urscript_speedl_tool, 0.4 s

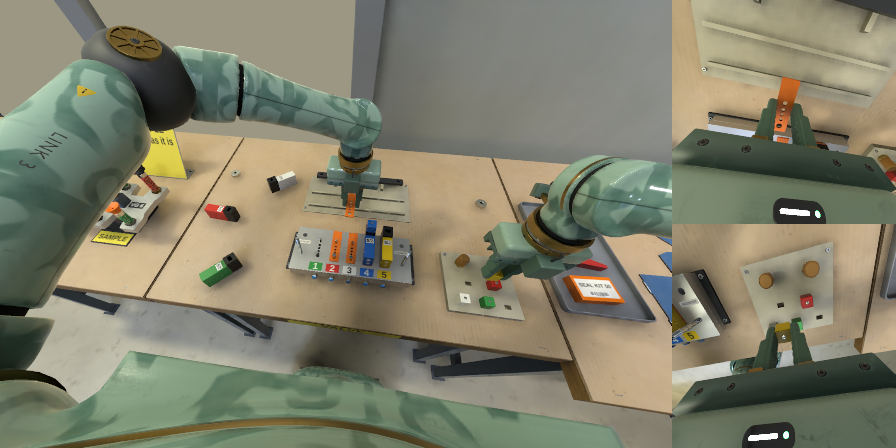R 296 390 167, 0 100 0, 99 0 -13, 19. L 39 430 373, 0 100 1, 99 0 -15, 21. Base. Camera 497, 0 82 58, 100 0 0

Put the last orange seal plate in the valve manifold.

speedl(in_tool([0.092, -0.206, -0.083, 0.00, 0.00, 0.00]), a=5) # right
rq_move(255) # right
speedl(in_tool([-0.114, -0.058, -0.045, -0.01, 0.00, -0.02]), a=5) # left
rq_move(254) # left
set_base([0.000, 0.000, 0.000])
